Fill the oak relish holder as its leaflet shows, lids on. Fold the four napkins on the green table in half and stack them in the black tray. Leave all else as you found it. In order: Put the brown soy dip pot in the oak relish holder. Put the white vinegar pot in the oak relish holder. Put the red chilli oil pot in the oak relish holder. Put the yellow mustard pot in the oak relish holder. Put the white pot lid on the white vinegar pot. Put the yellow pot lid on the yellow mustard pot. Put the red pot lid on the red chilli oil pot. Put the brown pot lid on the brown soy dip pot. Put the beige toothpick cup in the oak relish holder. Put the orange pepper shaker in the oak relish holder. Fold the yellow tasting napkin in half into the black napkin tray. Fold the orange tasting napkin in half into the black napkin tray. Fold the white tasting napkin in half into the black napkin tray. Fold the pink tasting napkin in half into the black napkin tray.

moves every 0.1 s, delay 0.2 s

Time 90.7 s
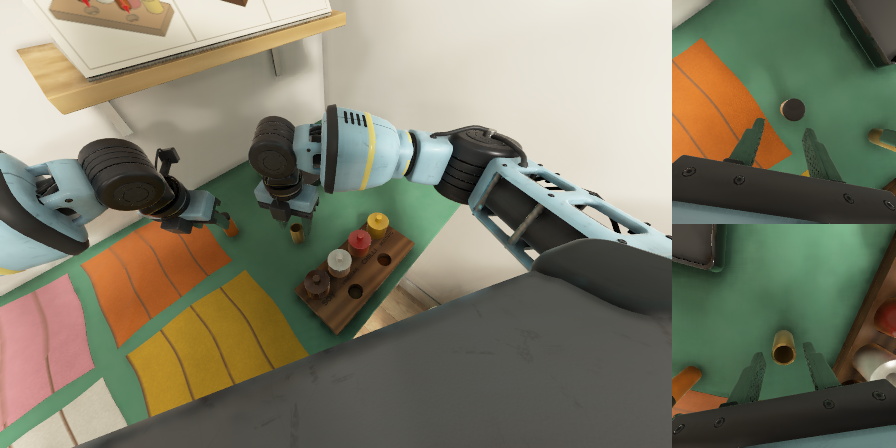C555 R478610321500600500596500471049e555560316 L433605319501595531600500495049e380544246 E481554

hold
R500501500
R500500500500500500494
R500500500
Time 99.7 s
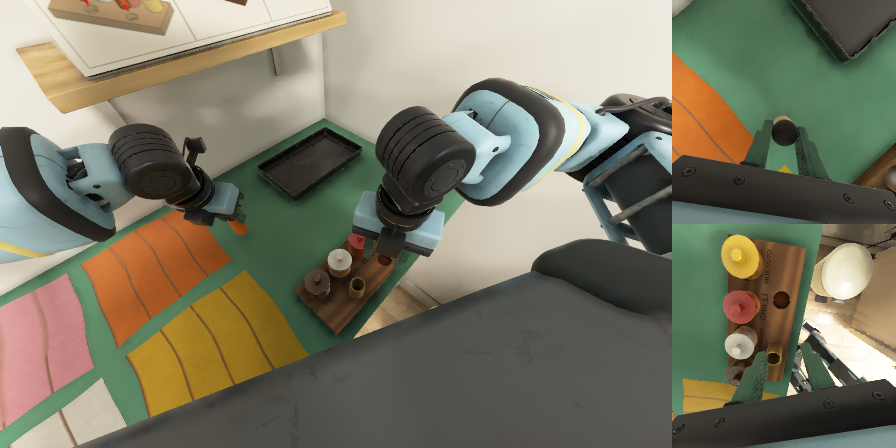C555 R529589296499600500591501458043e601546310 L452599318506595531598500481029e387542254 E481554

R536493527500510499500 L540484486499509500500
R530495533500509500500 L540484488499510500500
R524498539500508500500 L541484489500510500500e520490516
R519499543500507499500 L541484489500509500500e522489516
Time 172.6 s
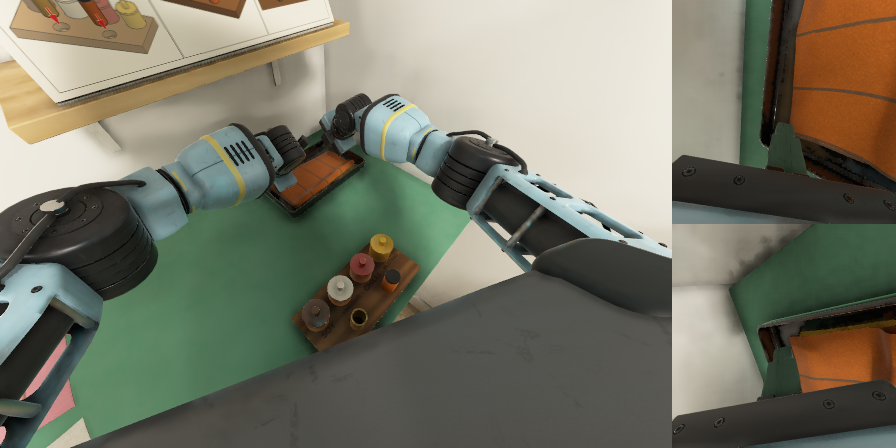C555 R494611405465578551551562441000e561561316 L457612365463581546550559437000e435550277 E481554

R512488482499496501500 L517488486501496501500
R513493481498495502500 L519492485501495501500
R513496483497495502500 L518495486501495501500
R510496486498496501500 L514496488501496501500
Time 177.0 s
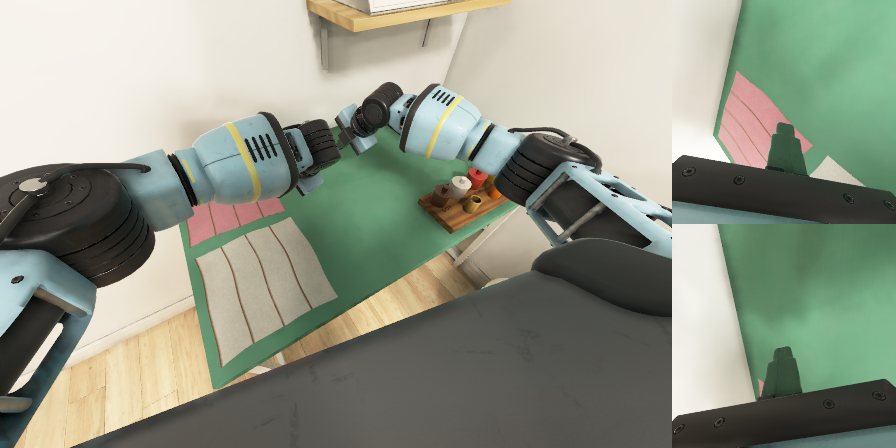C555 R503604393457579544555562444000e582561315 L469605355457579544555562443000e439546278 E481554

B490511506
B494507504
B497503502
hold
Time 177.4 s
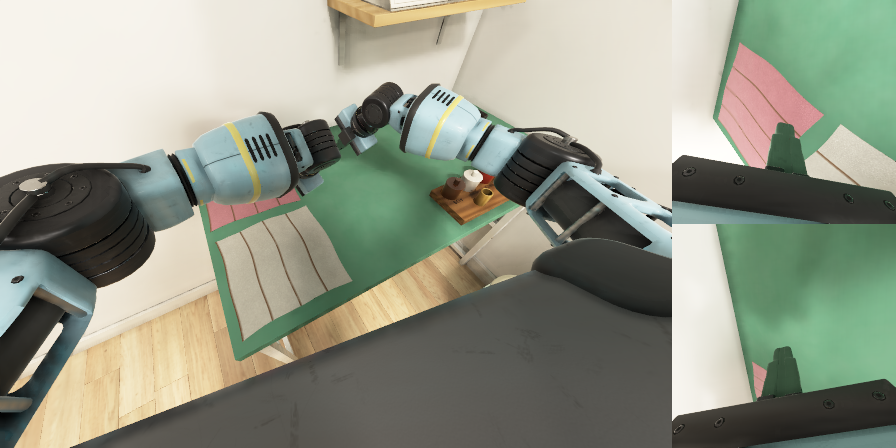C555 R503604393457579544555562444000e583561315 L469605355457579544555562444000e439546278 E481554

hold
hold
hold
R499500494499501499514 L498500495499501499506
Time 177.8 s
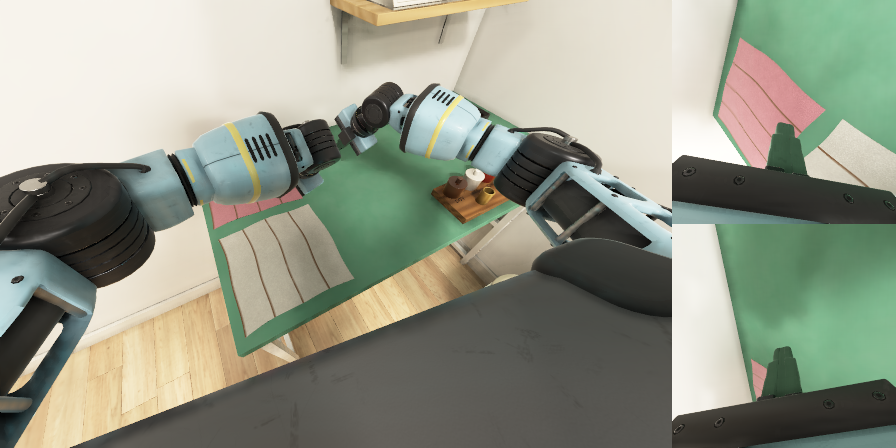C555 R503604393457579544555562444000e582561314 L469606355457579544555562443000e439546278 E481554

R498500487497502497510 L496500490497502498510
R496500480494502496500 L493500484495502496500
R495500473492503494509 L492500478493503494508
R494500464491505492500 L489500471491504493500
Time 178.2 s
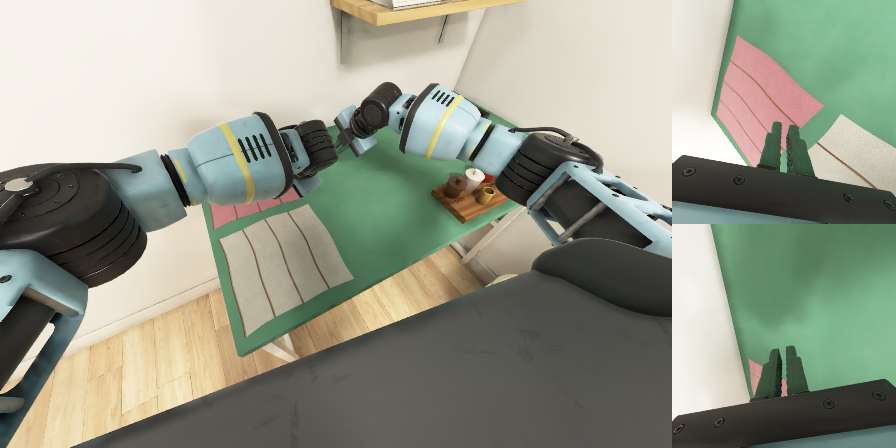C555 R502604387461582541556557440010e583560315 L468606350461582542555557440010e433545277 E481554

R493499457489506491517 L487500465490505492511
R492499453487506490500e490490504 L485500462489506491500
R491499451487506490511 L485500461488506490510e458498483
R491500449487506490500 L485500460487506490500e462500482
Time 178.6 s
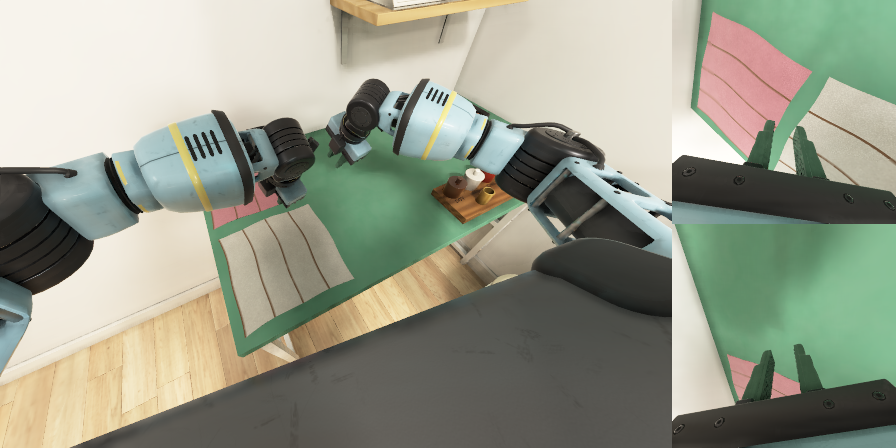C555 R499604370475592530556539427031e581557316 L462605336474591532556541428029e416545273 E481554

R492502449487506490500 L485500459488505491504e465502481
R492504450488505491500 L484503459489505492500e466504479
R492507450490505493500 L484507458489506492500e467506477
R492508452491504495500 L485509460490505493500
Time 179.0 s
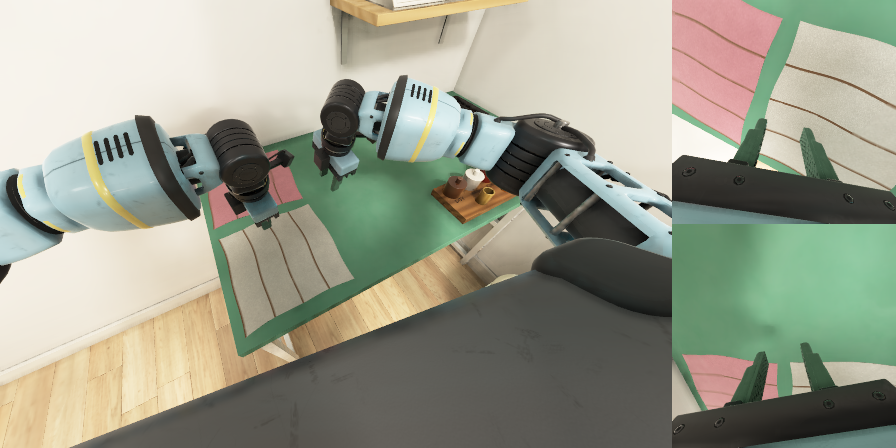C555 R496604350489598516554519418042e574556317 L457605320487597518555523419043e399545264 E481554

R493509456492504496500 L486510464491504495500
R495508464494503496500 L488510470493504497500
R496506472495502497500 L490508476495503497500
R497505479496502498500 L493506482496502498500
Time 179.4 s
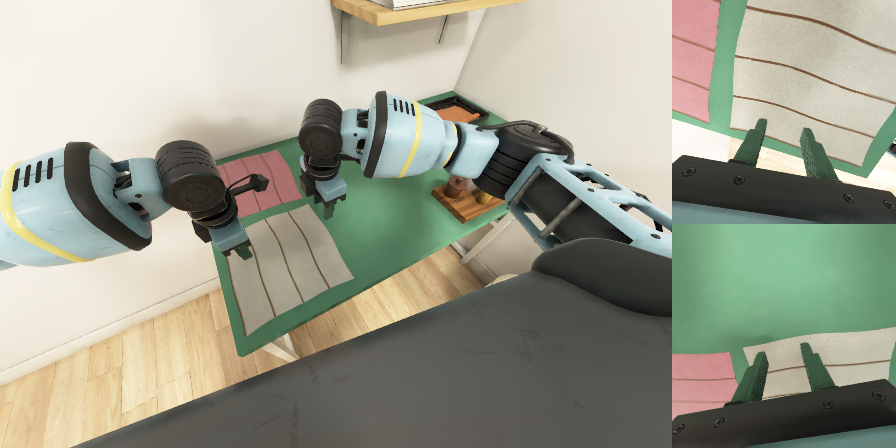C555 R493608330497600505549505413042e570559317 L450609303497600505550506413043e388549255 E481554

R498504486 L496504488497501499500
L498502495
R500500499499500500500
R500500500
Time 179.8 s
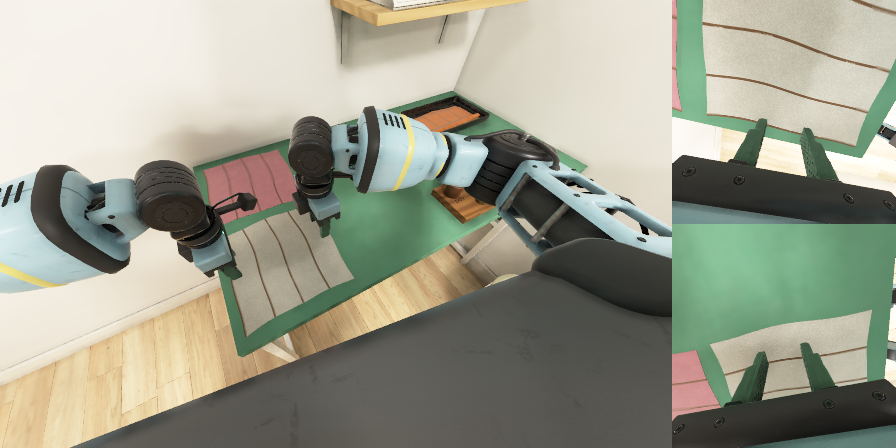C555 R492610322500600501547501412042e569561316 L447611296500600500547500412043e385550251 E481554

L500500500
hold
R501504500 L500504499
R502509500 L500509499
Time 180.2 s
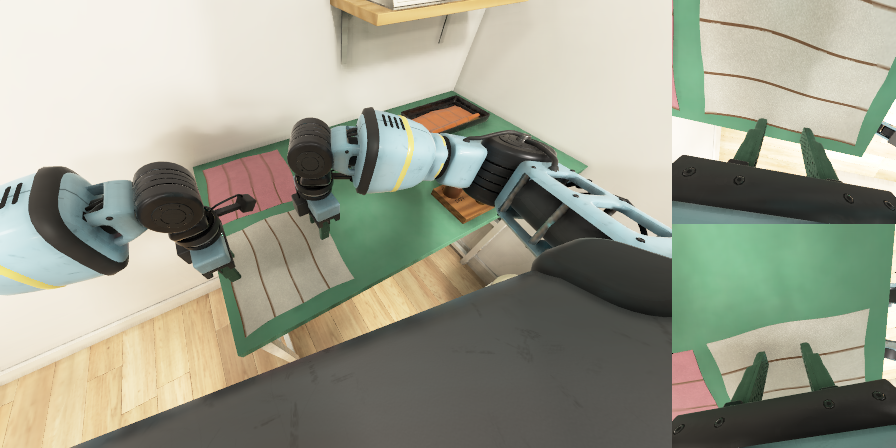C555 R492610322500600500547500412042e568561316 L447611296500600500548500412043e385550251 E481554

R503514499 L500513499
R504516499e504504499 L500515499
R503515499 L500515499
R501512500 L500513499e501503500
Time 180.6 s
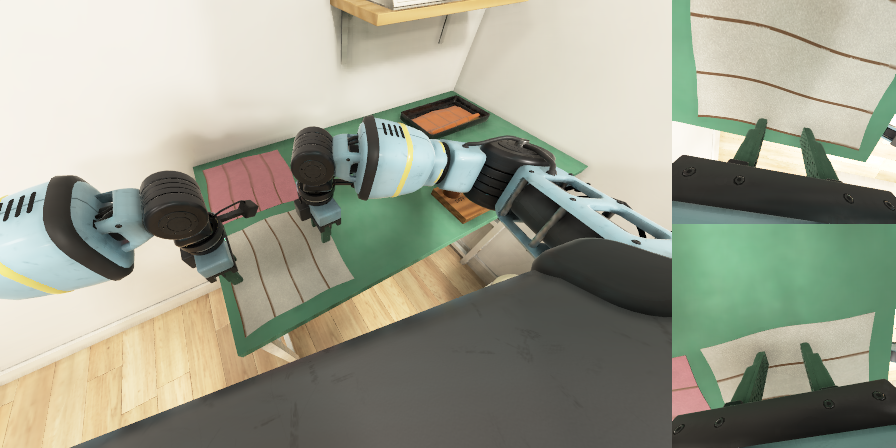C555 R493616322500600500547500412042e570563316 L447617296500600500548500412043e385553251 E481554

R501511500 L500511499
R500508500 L500508500
R500506500 L500507500
R500505500 L500505500
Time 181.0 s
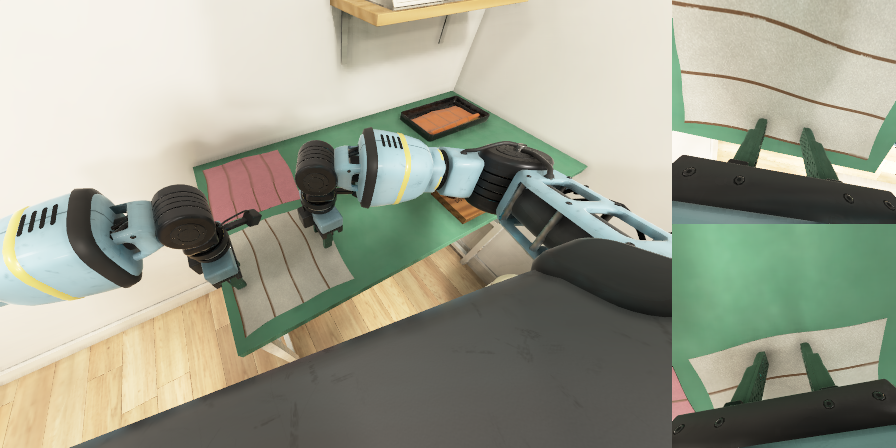C555 R493620322500600500547500412042e570565315 L447622295500600500548500412043e385554251 E481554

L500503500
R500503500 L500503500
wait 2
R500503500500500500496 L500503500500500500495
hold
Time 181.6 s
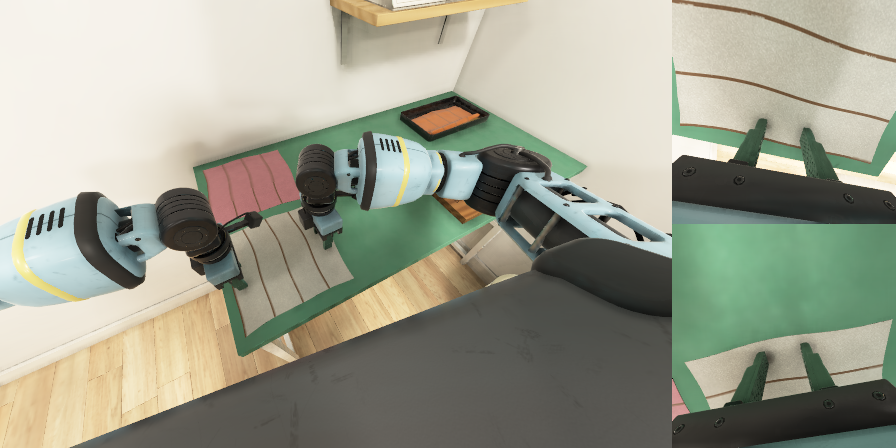C555 R493621322500600500547500412042e570566315 L447623296500600500547500412043e385555251 E481554

hold
hold
R500503500500500500494 L499503501500500500495
hold
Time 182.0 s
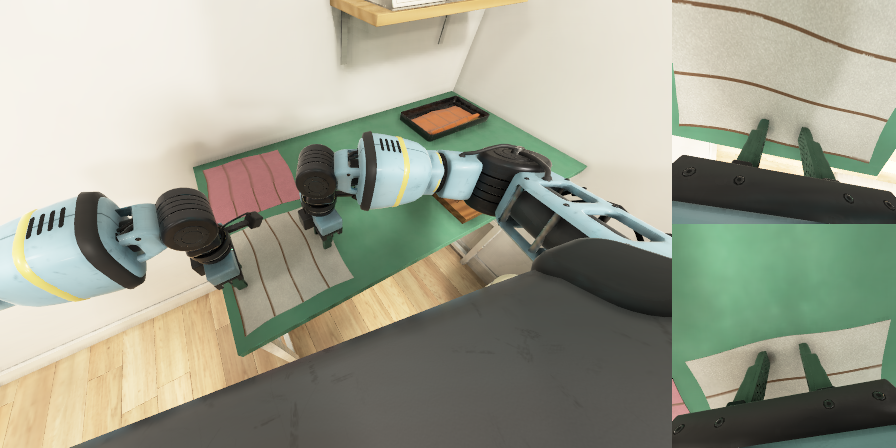C555 R493621322500600500547500412039e570566315 L447623295500600500547500412038e385555251 E481554

hold
hold
R500503500500500500495 L499503501501500500494
hold
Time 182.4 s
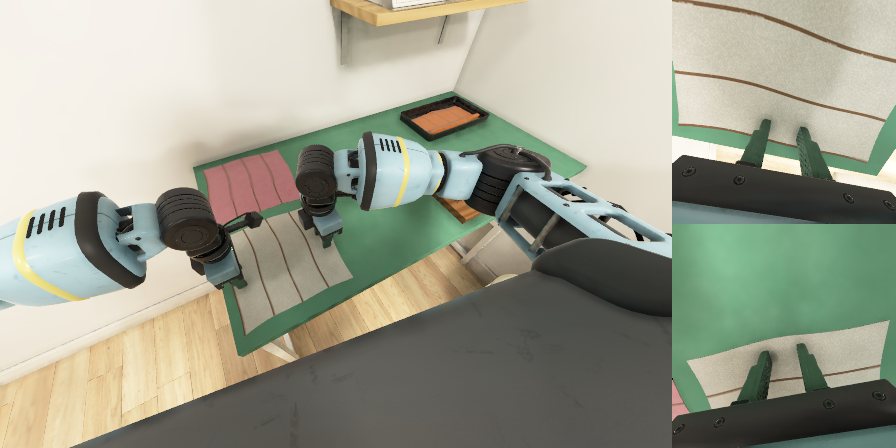C555 R493621322500600500547500412033e570566315 L447623295500600500547500412034e385555251 E481554

hold
R500503501
R500503501500500500496 L499503501500500500496
hold
hold
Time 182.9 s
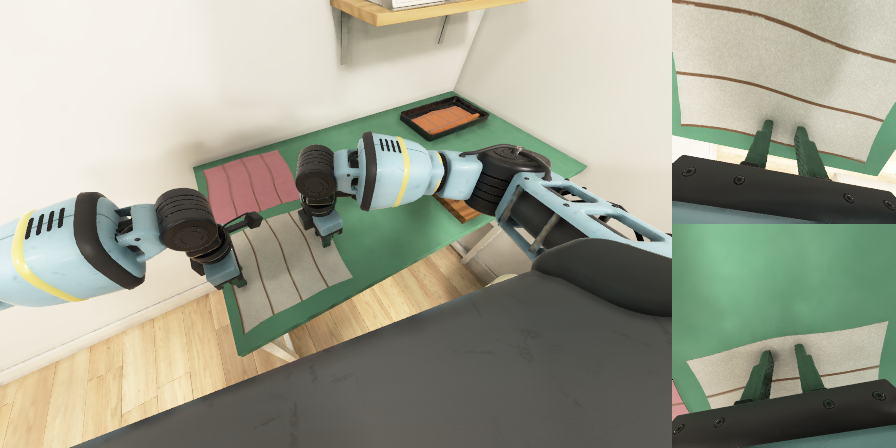C555 R493621322500600500547500412025e570566315 L447623296500600500547500412025e385555251 E481554

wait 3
R500503501499500500495 L499503501500500500495
hold
R500503500500500500496 L499503501500500500493
L499503500499500500496
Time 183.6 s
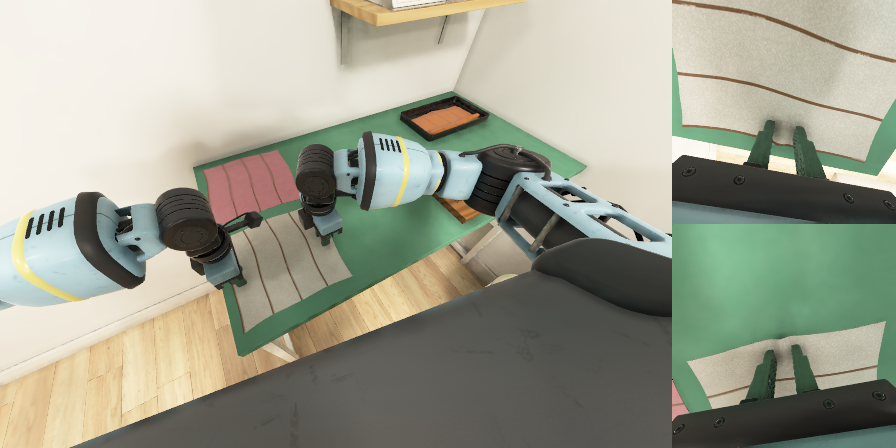C555 R493621322500600500547500412017e570566315 L447623296500600500547500412019e385555251 E481554

hold
hold
R501503500499500500495 L500503499500500500495
hold
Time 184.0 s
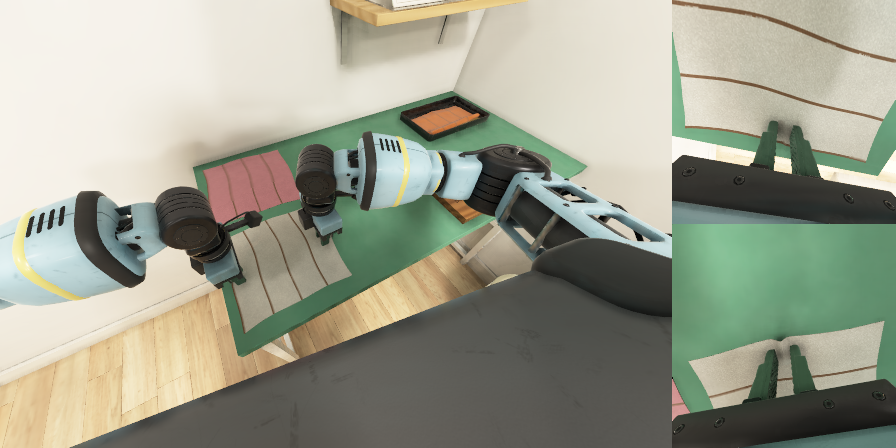C555 R493621322500600500547500412017e570566315 L447623296500600499547499412017e385555251 E481554

hold
R501503500500500499496 L499503499500500500496
hold
R501503500500500500497 L499503500499500500497
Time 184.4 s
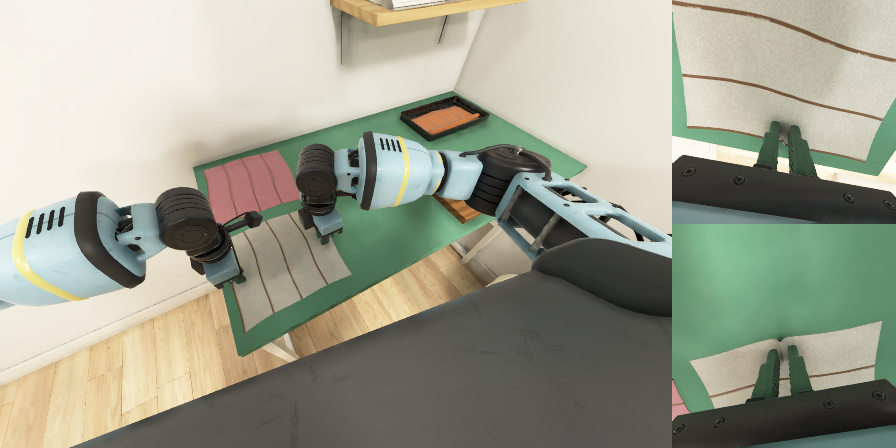C555 R493621322500600500547500412008e570566315 L447623296500600500547500412008e385555251 E481554

hold
R501503501500500499497 L499503500500499500497
hold
hold
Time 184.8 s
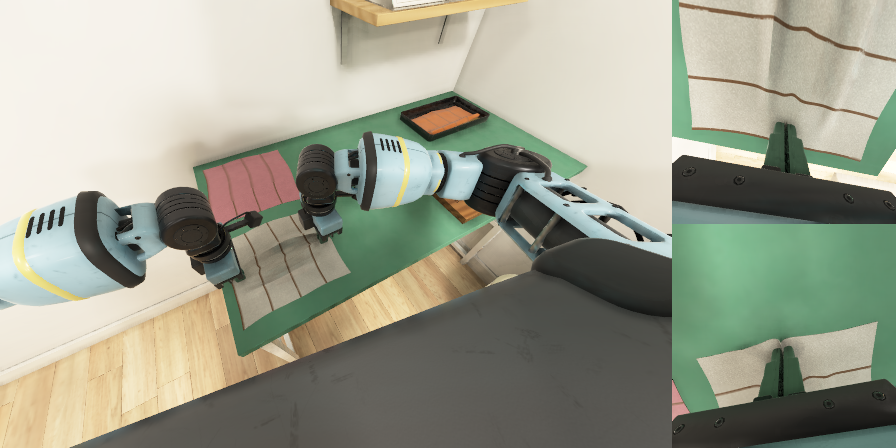C555 R493621322500600500548500412002e570566315 L447623296501600500548500412002e385555251 E481554

R501503500500500500504 L499503499499500501504
hold
hold
hold
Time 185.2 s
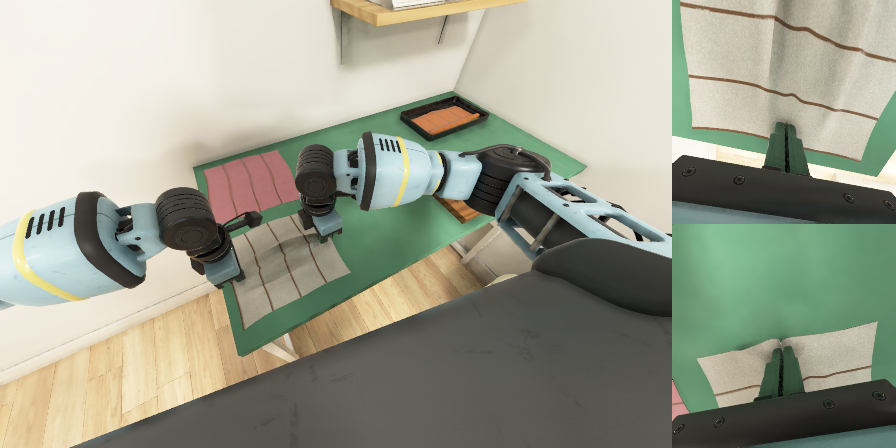C555 R493621322500600500548500412002e570566315 L447623296500600500548500412002e386555251 E481554

hold
R500500500 L500500500
R499495500 L501495500
R500487500 L500488500500500500500
R500481500 L500481500
R500476500 L500475500
R500471501 L500471500
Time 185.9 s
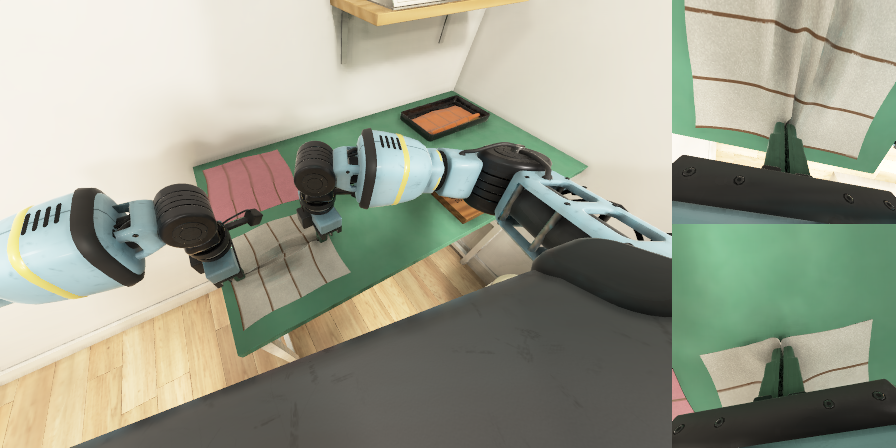C555 R493617321500600500548500412002e570564315 L448619296500600500548500412002e385553251 E481554

R500465502 L500465501e498480501
R500461504e499478505 L500461502e500477502
R500459506501500501500 L500459504501500501500
R500461508502500501500 L500461506502500502500
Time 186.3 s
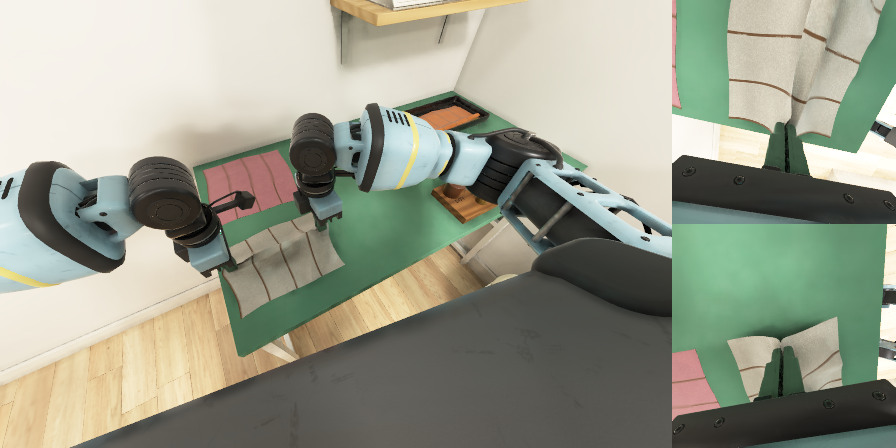C555 R493601322500600500548500412002e569556317 L448602296500600500548500412002e385545252 E481554

R502467511504499502500 L502467509504499503500
R503474514506498503500 L504473512506498504500
R505483519509498505500 L507482516508498505500
R507490523511497507500 L509489520510498507500
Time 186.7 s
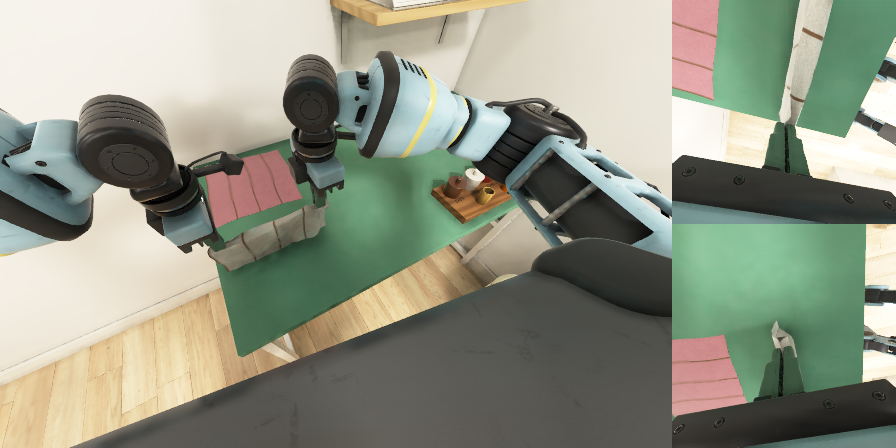C555 R493587326497600505548506413002e571549318 L448589300497600505549506413002e387537254 E481554

R509493526512497508500 L511493521512497508500
R509494526512497508500 L511494521513497508500
R508495525513497508500e525499496 L510495521513497508500e519489512
R507496525513497508500 L510495521512497508500
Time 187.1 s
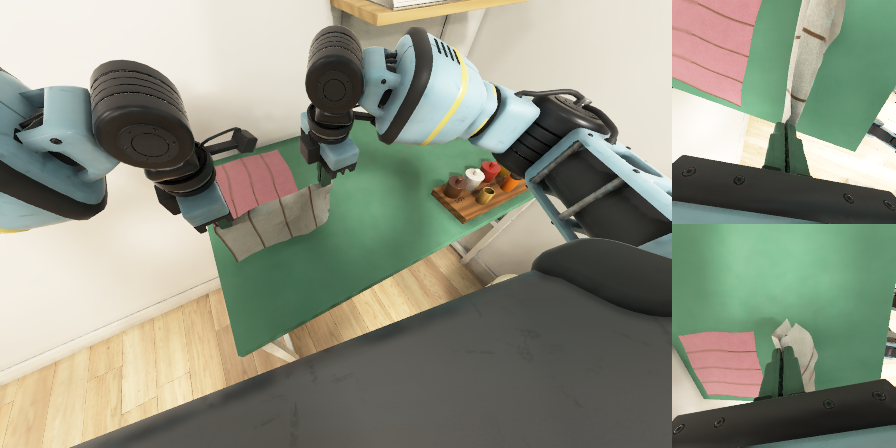C555 R497582338484596523551527418002e580549317 L453583309485596523550527418002e394533260 E481554

R507496526512497509500 L510495522512497509500
R507498527511497509500 L509497522512496509500
R506500527511497509500 L508498522512497509500
R505501527512497509500 L508499523511497509500
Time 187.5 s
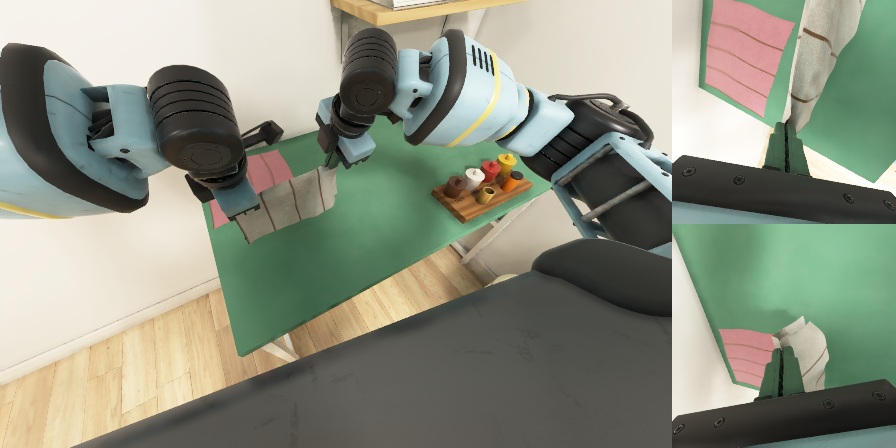C555 R500580348473589537549546426002e590550315 L457581318473589537549546426002e403529266 E481554

R505500527512497510500 L508500523511497509500
R505500527512497510500 L508500523512497510500
R505501527512497510500e517507491 L508499523512497510500
R505501527511497509500 L507500522511496509500
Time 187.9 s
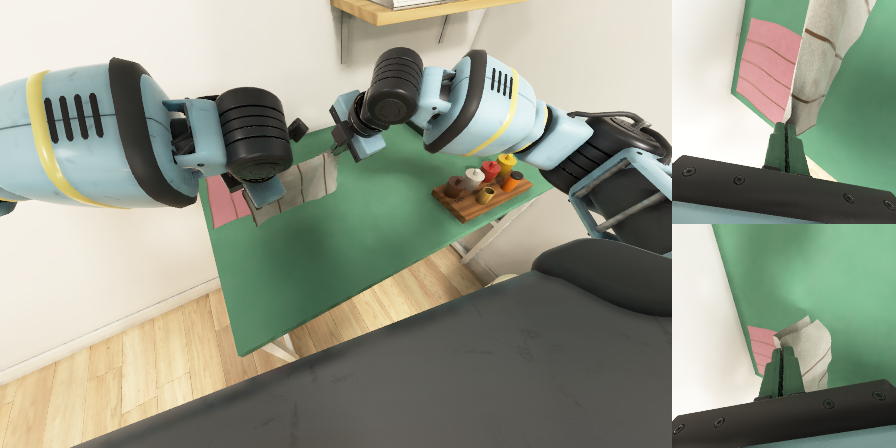C555 R502580361457574551544567440002e598555311 L461581329458574552544567440002e414529271 E481554

R505500525510497508500 L507500520510497508500
R504500522509498508500 L506501518509498508500
R503500518508499507500 L505501516508498507500
R503500515507499505500 L504501513506498505500
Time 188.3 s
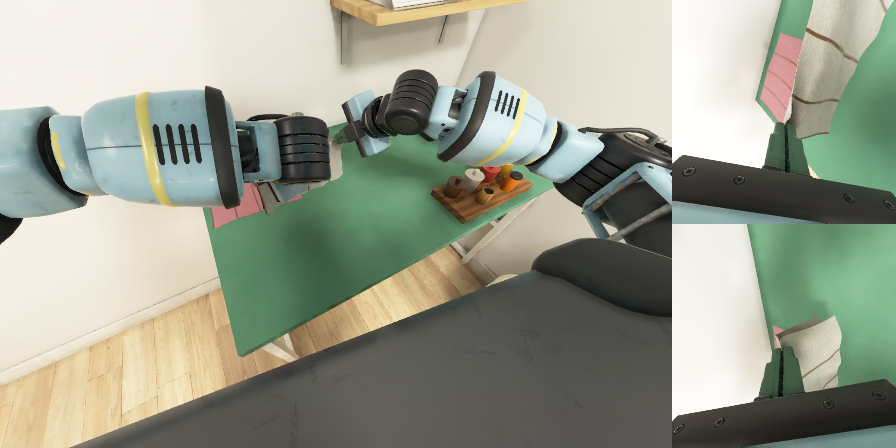C555 R504581372446559560537580453002e604558307 L464581339446559560537580453002e425530275 E481554

R502499511505499504500 L503501509504499503500
R501500508503499503500 L503500506503499503500
R501500504 L501500503502499502500
R501500501501500500500
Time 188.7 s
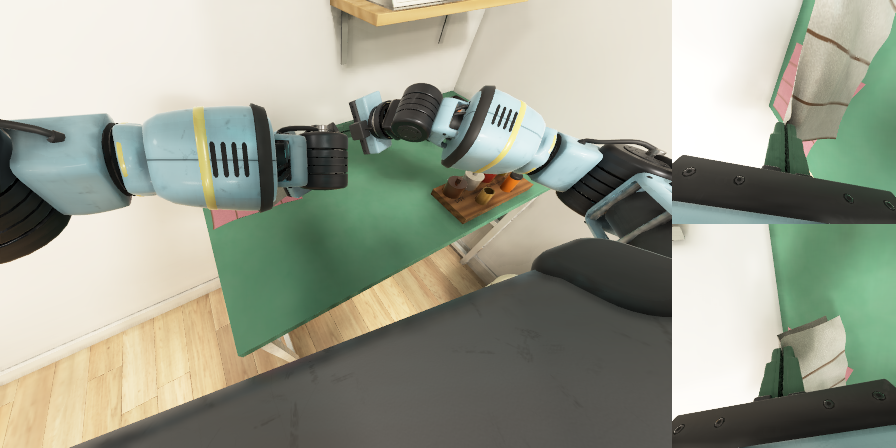C555 R505580377442551563533586461002e605560306 L466581343442551563533586460002e431531277 E481554

hold
hold
hold
B502498499
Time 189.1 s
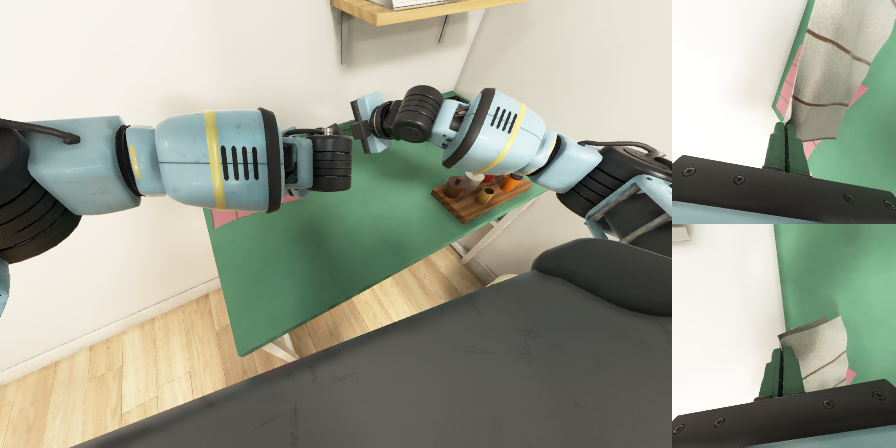C555 R505580378442550564533586461002e605561306 L466581344441550563532586461002e432531277 E481554

B505494496
B508490493
B512486491
B515482488
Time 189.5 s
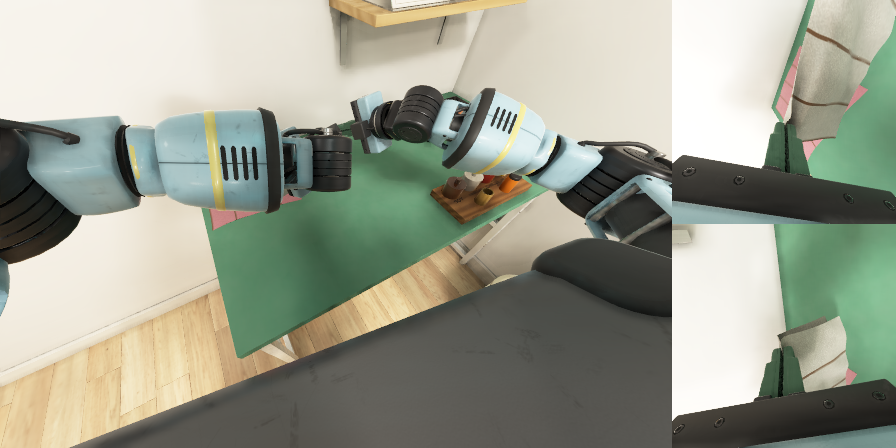C555 R505580378442551564533586461002e605561306 L466581344441551563532586461002e432531277 E481554

B518478486
B520476484
B523473481
B525470479
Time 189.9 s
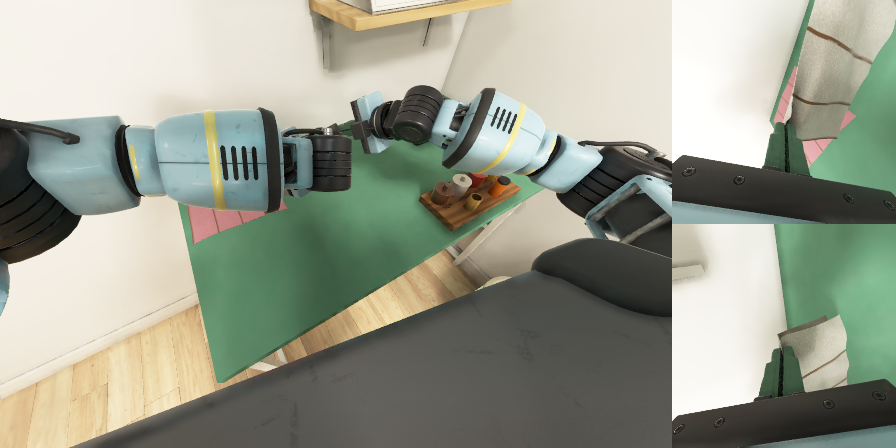C555 R505580378442551564533586461002e605561306 L466581344441551563532586461002e432531277 E481554

B527467478
B528465477
B529464476
B530463476
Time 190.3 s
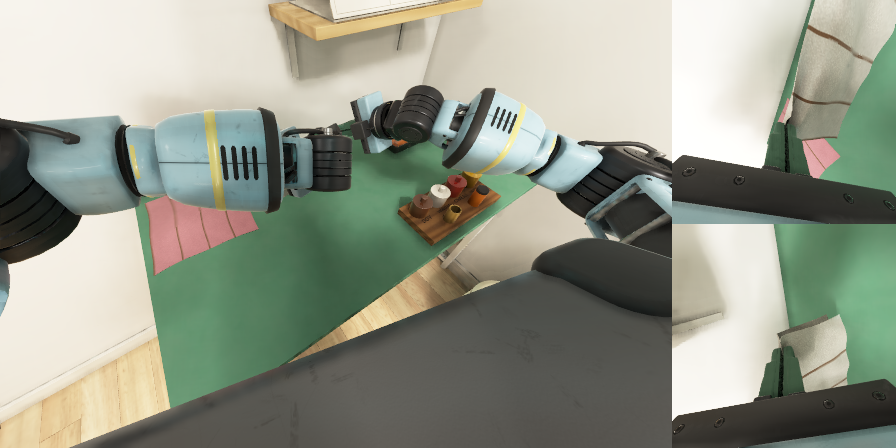C555 R505580378442551563533586461002e608560307 L466581344441551563532586461002e434531280 E481554

B531462475
B531462475
B531462475
B531463475
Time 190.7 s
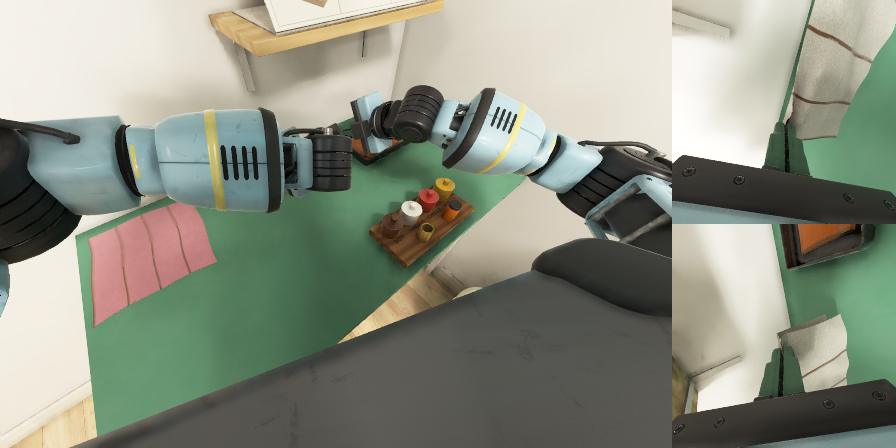C555 R505580378442551563533586461002e605560306 L466581343441551563532586461002e432531276 E481554

B530464475
B528465477
B527467478
B525470480
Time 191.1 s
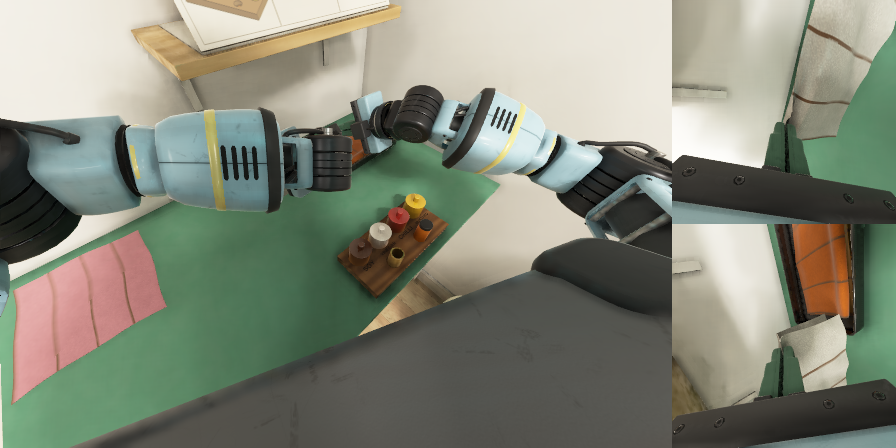C555 R505580378442551563533586461002e605560306 L466581343441551563532586461002e432531276 E481554

B523473482
B520476484
B517479485
B515482488
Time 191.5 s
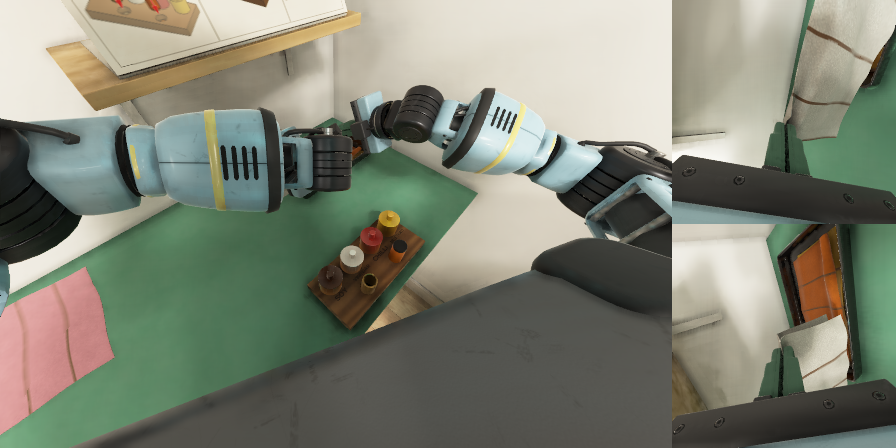C555 R505581378441551563533586461002e605560306 L466581343441551563532586461002e432531276 E481554

B512486491
B508490493
B505494496
hold
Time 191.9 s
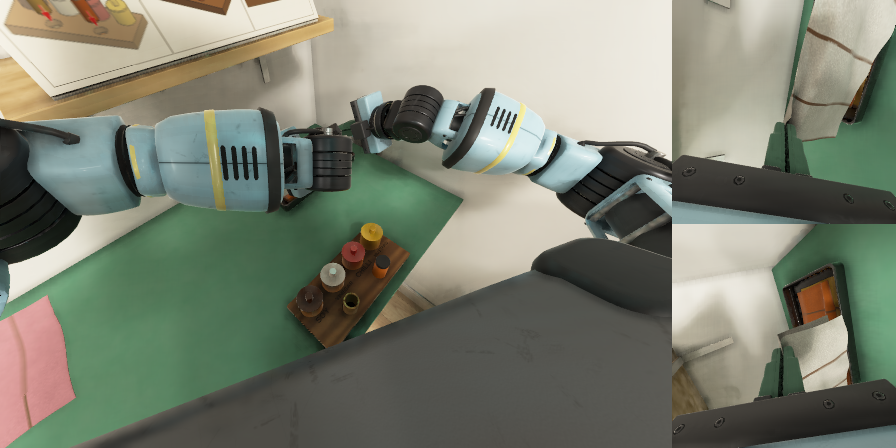C555 R505581378441551563533586461002e605560306 L466581343441551563532586461002e431531276 E481554

hold
hold
hold
hold
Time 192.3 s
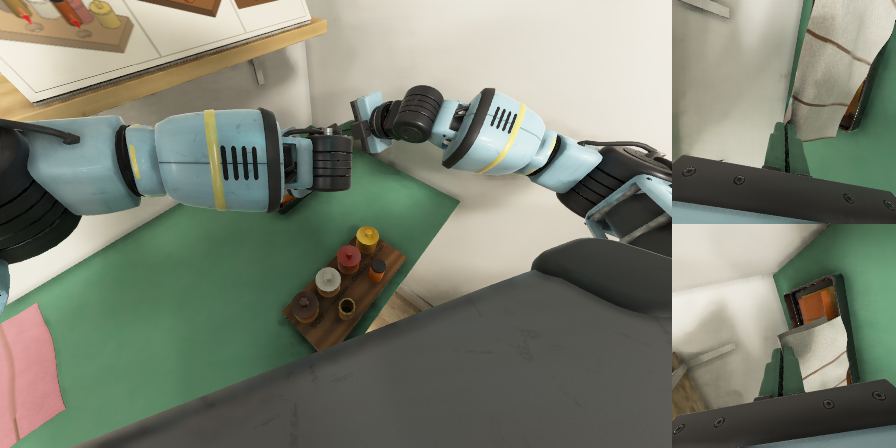C555 R505580378442551563533586461002e605561306 L466581344441551563532586461002e432531277 E481554

hold
hold
hold
hold
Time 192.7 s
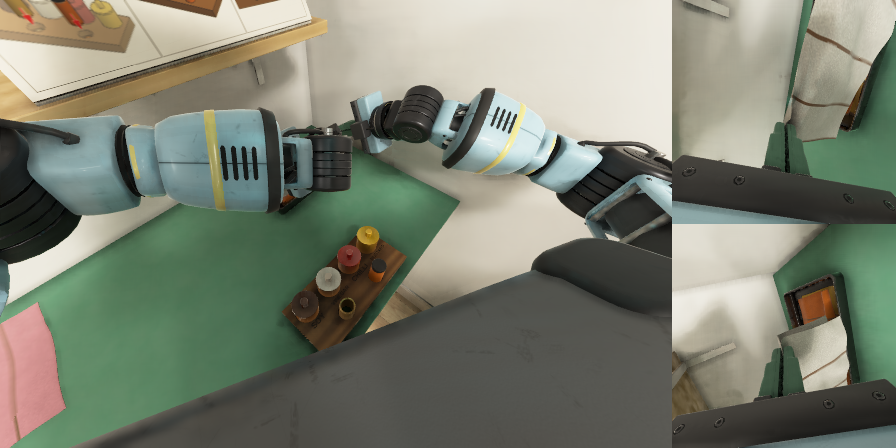C555 R505580378442551563533586461002e605561306 L466581344441551563532586461002e432531277 E481554

hold
R500500500
hold
R498500503 L498500502
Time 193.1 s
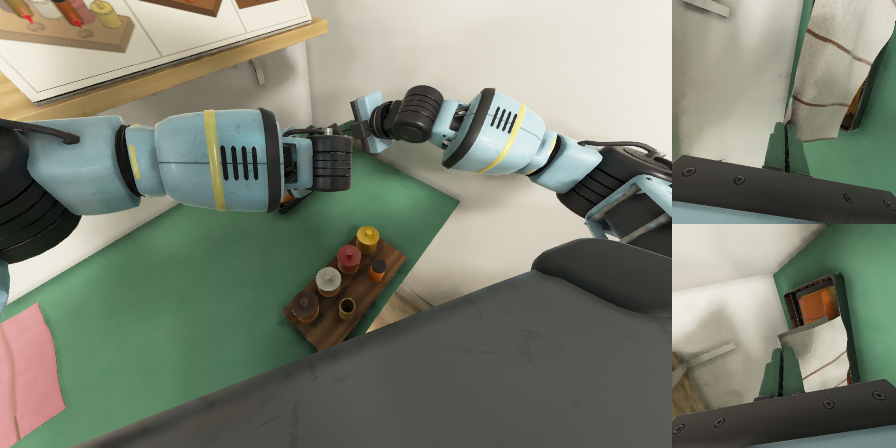C555 R505580378442551563533586461002e605561306 L466581344441551563532586461002e432531277 E481554

R495500507500499501500 L496500505500499500500
R492500512500498501500 L494500509501498500500
R490500516501498501500 L493500512501498501500
R487500520501497501500 L490500515501497501500
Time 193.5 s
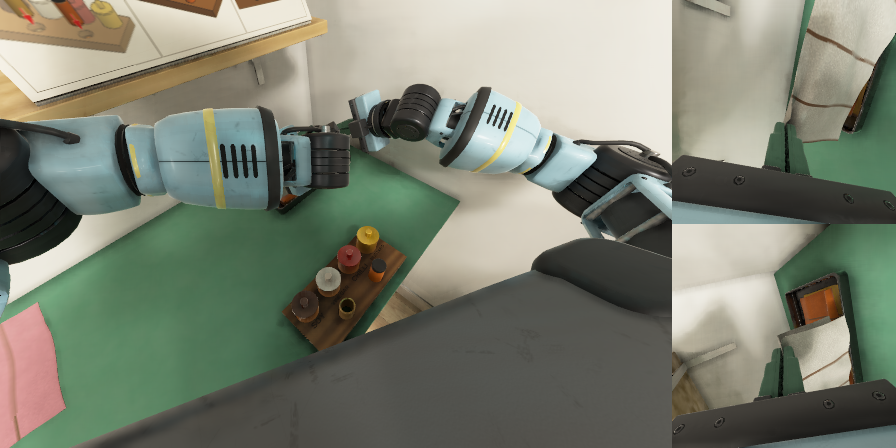C555 R503580381440550562532587462002e603561307 L465581346440550563533586462002e432532277 E481554

R484500523501497501500 L487500518501497501500
R482500525502497501500 L486500521501497501500
R482500526502497501500e475495510 L485500521501497501500
R482499526501497501500 L485500521501496501500
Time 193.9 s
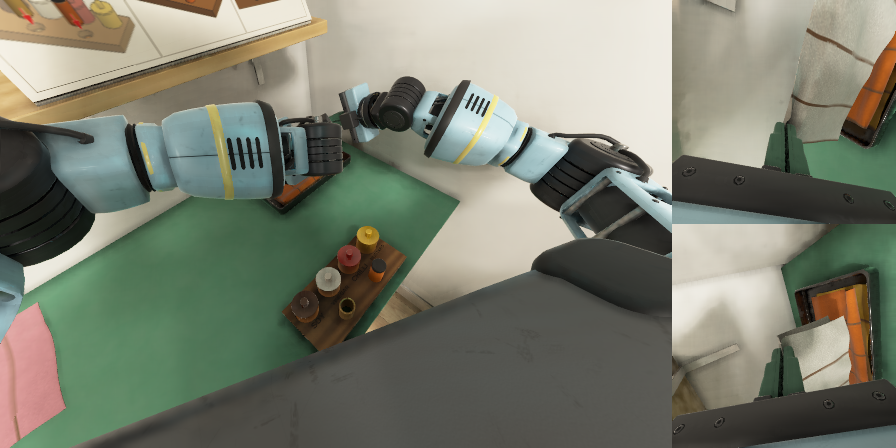C555 R496581390436548560533588465002e593561311 L459581354437549560533587465002e434534277 E481554

R481500526501497501500 L485500521501497502500
R481503525502498501500 L484502520501497502500
R481504523502498501500 L484504519501498501500
R482504522 L483505519501498501500e509506501
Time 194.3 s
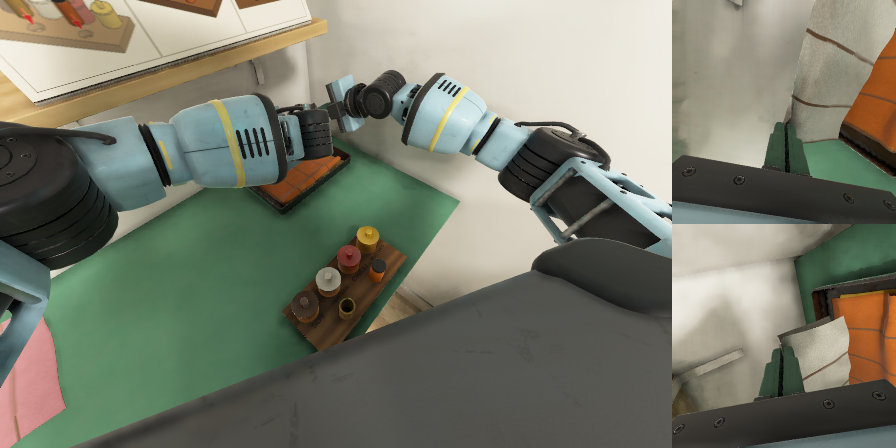C555 R488581401433546558533589468002e580559316 L453582363433546557533589468002e437537278 E481554

R483504519501499501500 L484505517
R486505516 L487505513501499500500
R489505512 L489505510
R492503509 L492503507
